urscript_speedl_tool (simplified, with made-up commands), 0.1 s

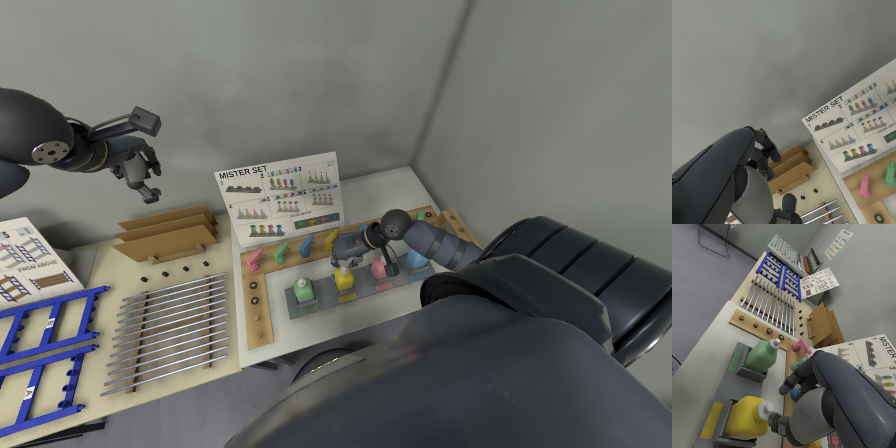R 25 647 289, -5 100 1, -100 -5 -2, 14, tips 14 27 125, 15 67 126, 6 45 68, -10 40 61, -22 40 55. L -343 342 319, 0 100 0, 34 0 -94, 26, tips 16 -18 107, 16 -75 108, 6 -43 75, -10 -40 66, -21 -39 60. Base. Head -31 56. Camera 828, 0 83 56, 100 0 0

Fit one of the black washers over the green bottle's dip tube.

right: speedl(in_tool([-0.003, 0.005, -0.125, 0.00, 0.00, 0.00]), a=5)
right: rq_move(220)
right: set_thumb([0.000, 0.000, 0.000])
right: set_index([0.000, 0.000, 0.000])
right: set_middle([0.000, 0.000, 0.000])
right: set_ring([0.000, 0.000, 0.000])
right: set_little([0.000, 0.000, 0.000])
left: speedl(in_tool([0.024, 0.057, 0.228, 0.00, -0.01, 0.30]), a=5)
left: rq_move(193)
left: set_thumb([0.000, 0.000, 0.000])
left: set_index([0.005, 0.016, -0.005])
left: set_middle([0.003, 0.002, -0.013])
left: set_ring([0.000, 0.000, 0.000])
left: set_little([0.000, 0.000, 0.000])
set_base([0.000, 0.000, 0.00])
set_head([0.00, 0.00])
